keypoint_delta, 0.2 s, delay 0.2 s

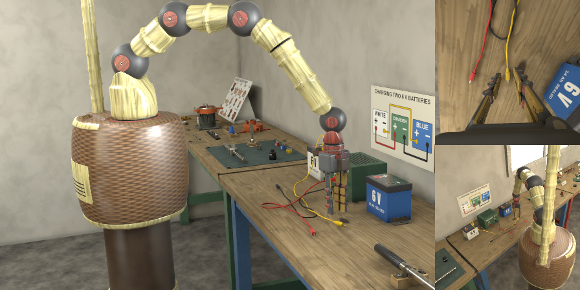R 340 583 1598, 1 100 -2, 84 0 55, 31. Base. Camera 643, -1 22 98, 100 6 0

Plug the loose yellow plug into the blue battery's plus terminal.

R501537500509500502496500494 B500500500
